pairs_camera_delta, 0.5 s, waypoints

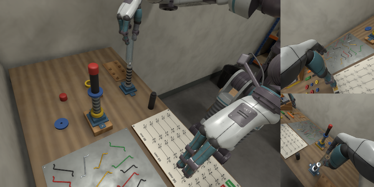R -40 -228 753, 0 77 64, -60 51 -62, 14, tips 21 35 153, 23 82 155, 9 56 78. L 159 140 443, -11 71 69, 83 -32 46, 119, tips 21 13 152, 30 -130 154, 6 -130 154. Base. Camera 644, 11 -71 -69

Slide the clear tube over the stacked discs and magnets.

R: position x=+3 y=+21 z=+16 rotation rx=-0.1 ry=+0.0 rz=-0.1 grip=-14 thumb thumb_x=+1 thumb_y=+14 thumb_z=-3 index index_x=+2 index_y=-14 index_z=-4 middle middle_x=+0 middle_y=+0 middle_z=+0 | L: position x=+0 y=+0 z=+0 rotation rx=-0.1 ry=+0.0 rz=+0.0 | base forward=+0 left=+0 turn_left=+0.0
